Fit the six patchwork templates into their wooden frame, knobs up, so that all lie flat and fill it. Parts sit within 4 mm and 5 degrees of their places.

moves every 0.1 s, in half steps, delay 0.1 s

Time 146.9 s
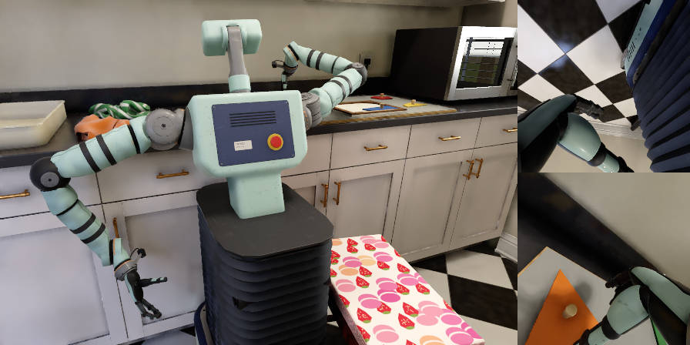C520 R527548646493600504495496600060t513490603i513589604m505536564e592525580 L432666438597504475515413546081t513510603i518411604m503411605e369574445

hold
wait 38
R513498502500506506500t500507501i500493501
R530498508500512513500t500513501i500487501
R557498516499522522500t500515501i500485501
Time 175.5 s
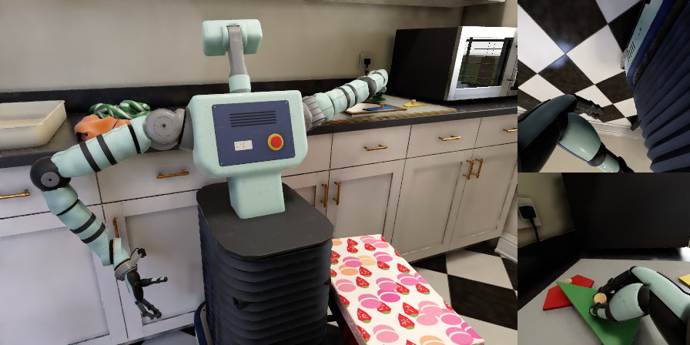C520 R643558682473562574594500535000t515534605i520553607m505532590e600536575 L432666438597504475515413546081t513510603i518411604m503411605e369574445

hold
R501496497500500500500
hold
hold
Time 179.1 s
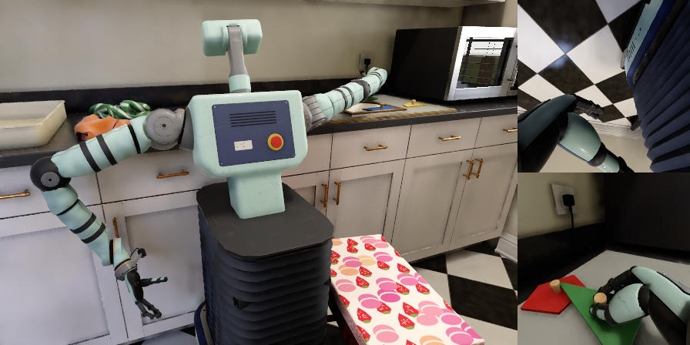C520 R632560685458568560582500557000t516534604i520553607m505531589e596540580 L432666438597504475515413546081t513510603i518411604m503411605e369574445

R466496499502484499500
R466496495500486500500
R463496492501486502500
R464496489500486500500
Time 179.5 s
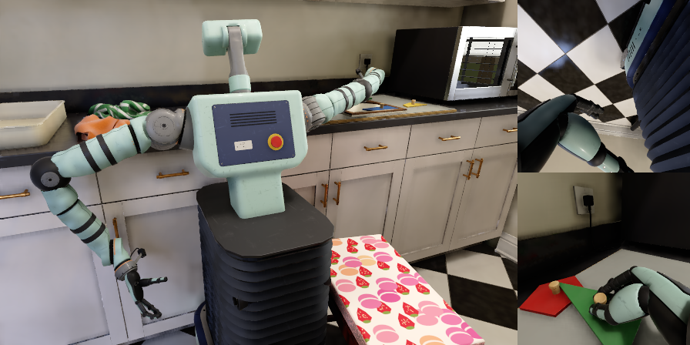C520 R625560685451568555574500567000t516534604i520553607m505531589e598539579 L432666438597504475515413546081t513510603i518411604m503411605e369574445

R466496488500486500500
R466494488500488500500
R468496486500490500500
R470496487501490502500
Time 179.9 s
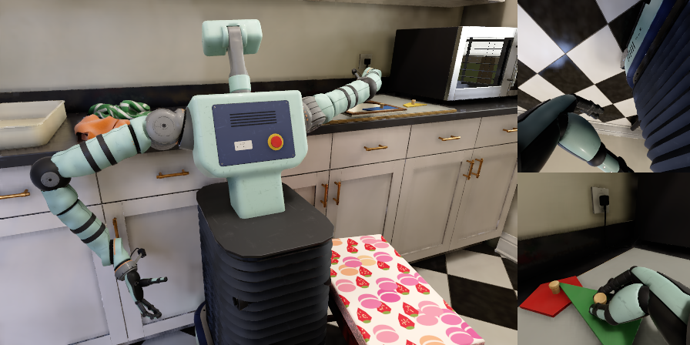C520 R617560683446568550568500573000t516534604i520553607m505531589e601537574 L432666438597504475515413546081t513510603i518411604m503411605e369574445

R478494491501492502500
R487496492500494500500
R494496494
hold
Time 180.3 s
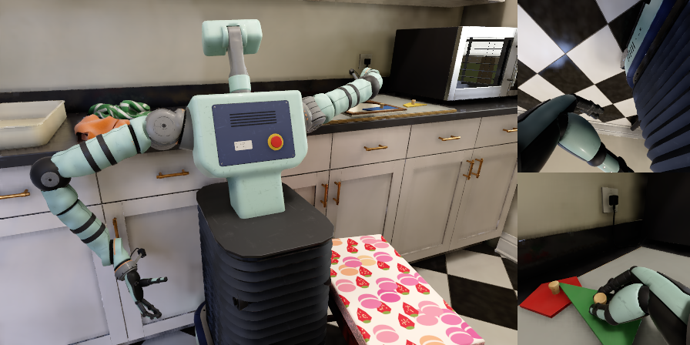C520 R613560681444568547564500577000t516534604i520553607m505531589e602535571 L432666438597504475515413546081t513510603i518411604m503411605e369574445

hold
hold
R501496504500498500500
R501496510
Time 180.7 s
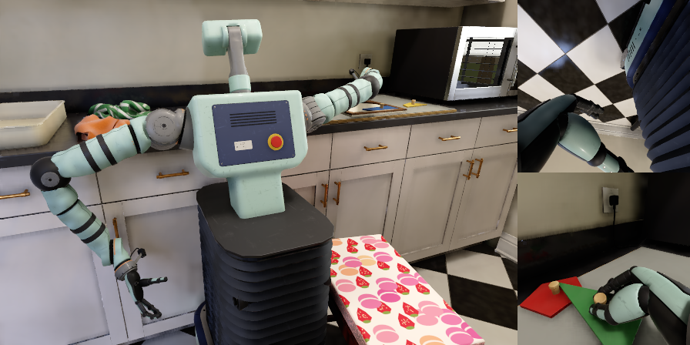C520 R613560681443568547564500577000t516534604i520553607m505531589e602535571 L432666438597504475515413546081t513510603i518411604m503411605e369574445

R498496511500496500500
R497496510501496502500
R493496505
R488496496500498500500
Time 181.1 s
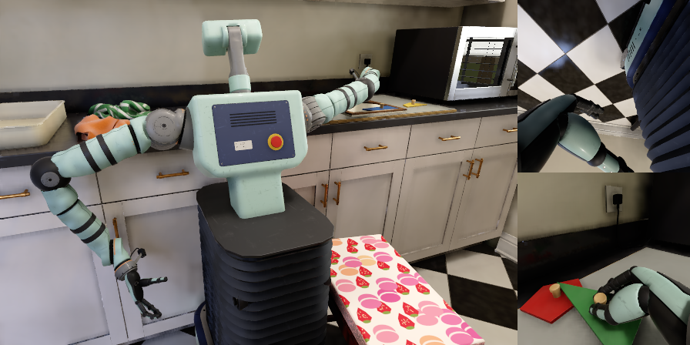C520 R613560684442567546562500579000t516534604i520553607m505531589e600538576 L432666438597504475515413546081t513510603i518411604m503411605e369574445

R480496490500494500500
R473496488502490499500
R468494486502490499500
R465496485500490500500
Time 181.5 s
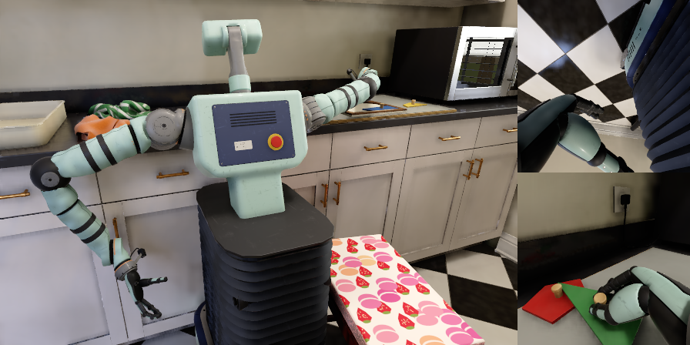C520 R607560683440567543558500582000t516534604i520553607m505531589e601537574 L432666438597504475515413546081t513510603i518411604m503411605e369574445

R467496484500490500500
R469496483500490500500
R468494481500490500500
R466494482497490499500
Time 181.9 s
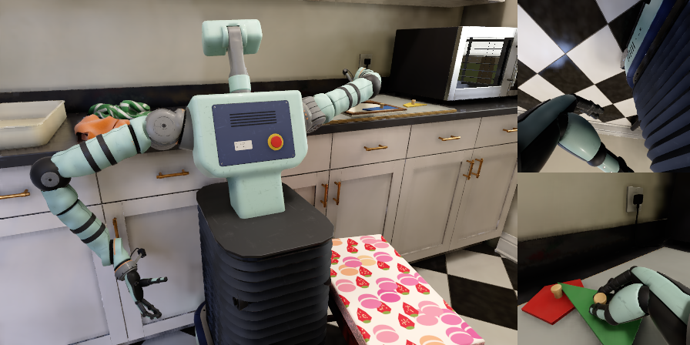C520 R600560680437567538552500586000t516534604i520553607m505531589e603534570 L432666438597504475515413546081t513510603i518411604m503411605e369574445

R468494481499490498500
R468494481500488500500
R468494481500488500500
R467496480499490498500
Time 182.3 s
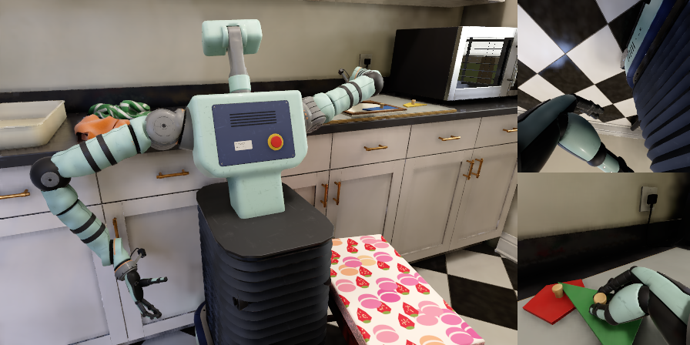C520 R593559676435568533545500589000t516534604i520553607m505531589e604531567 L432666438597504475515413546081t513510603i518411604m503411605e369574445

R469494479499492498500
R469494479500492500500
R471496478498492501500
R471496478498492501500
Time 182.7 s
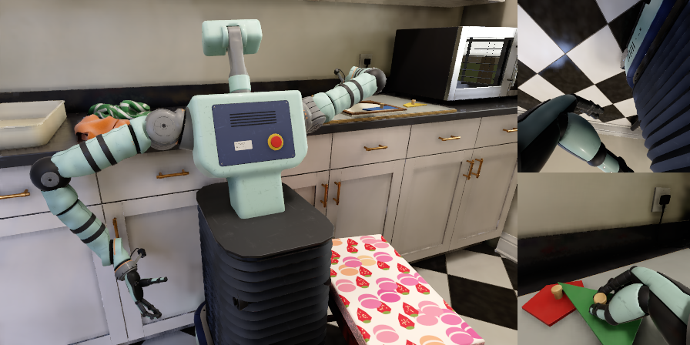C520 R586559672434569529539500592000t516534604i520553607m505531589e605528564 L432666438597504475515413546081t513510603i518411604m503411605e369574445

R471494476
R472496474e507492483
R474496475
R475496477500498500500
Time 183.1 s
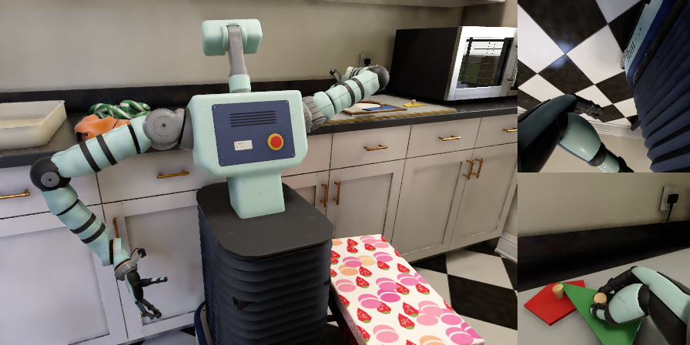C520 R579559667433569527537500593000t516534604i520553607m505531589e606526560 L432666438597504475515413546081t513510603i518411604m503411605e369574445

R481498483
R488496489
R494496494
hold
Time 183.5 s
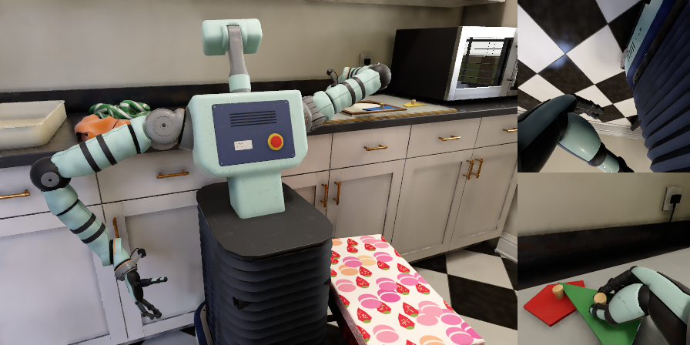C520 R576559664433569526536500593000t516534604i520553607m505531589e606524557 L432666438597504475515413546081t513510603i518411604m503411605e370574445

hold
hold
R508496499500502500500
R520496504499504503500
R534498507495508504500
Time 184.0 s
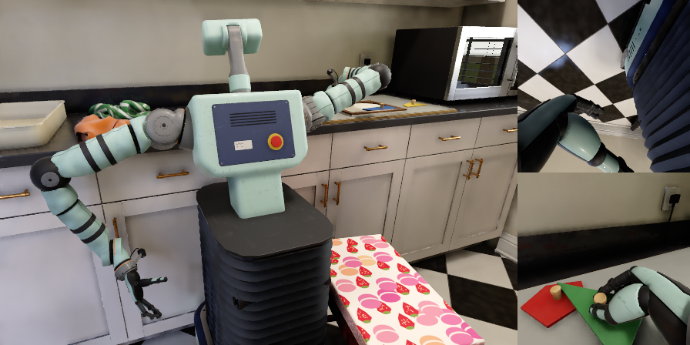C520 R577559664433569527537501593000t516534604i520553607m505531589e606524557 L432666438597504475515413546081t513510603i518411604m503411605e370574445

R544498512493510505500
R550500515496512506500
R549502513496512506500
R537504508495508504500
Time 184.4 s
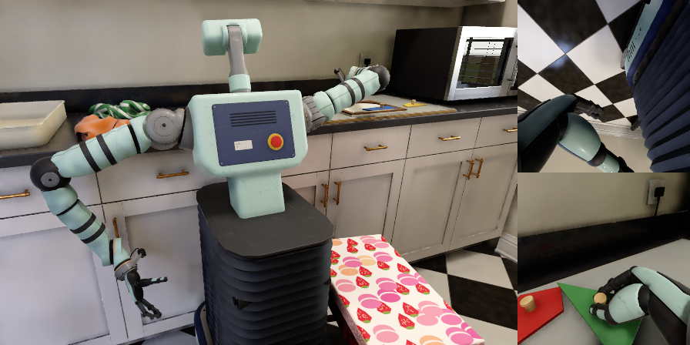C520 R587559667432567529544506590000t516534604i520553607m505531589e606525559 L432666438597504475515413546081t513510603i518411604m503411605e370574445

R523506505498506501500
R513506502500504500500
R504504499
R499502498
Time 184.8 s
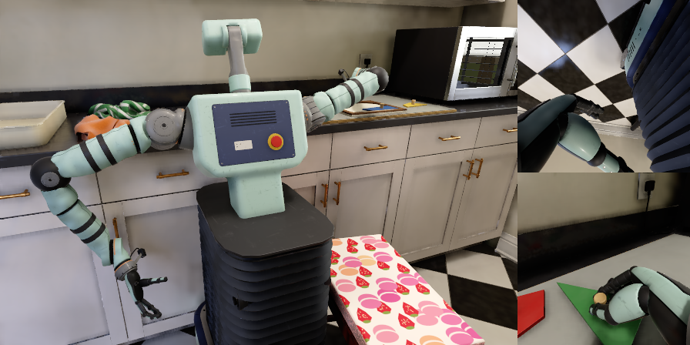C520 R591561669432567530547509588000t516534604i520553607m505531589e606527561 L432666438597504475515413546081t513510603i518411604m503411605e370574445

R499502496
hold
R501496497
hold
